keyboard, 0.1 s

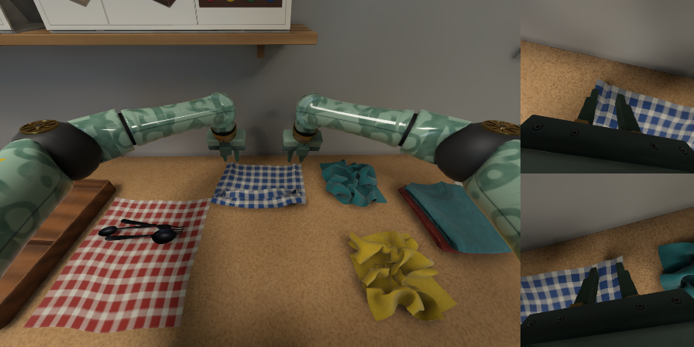R 123 399 463, -1 96 26, 100 1 0, 31. L -102 399 466, -1 97 26, 100 1 0, 30. Base. Head 0 46. Camera 1267, 0 72 70, 100 0 0

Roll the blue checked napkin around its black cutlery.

R> d2 f5 w2 L> f5 w3
